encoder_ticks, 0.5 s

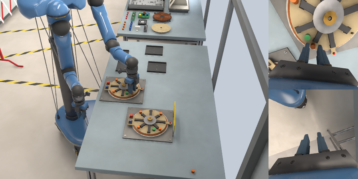R joints 44 -12 120 0 -108 42, 280 -408 786, 0 0 -100, 100 8 0, 27. L joints -40 46 62 0 -107 27, 541 -171 916, 0 0 -100, 22 98 0, 26. Torso joints 643. Base. Camera 1148 -1502 2174, -31 69 -65, 91 41 0
2546,1916,3414,2047,817,2522,27,1593,2569,2748,2048,831,2361,26,643,0,0,2048

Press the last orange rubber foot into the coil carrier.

2606,2038,3395,2046,774,2363,35,1651,2405,3097,2022,783,2352,26,643,0,0,2048
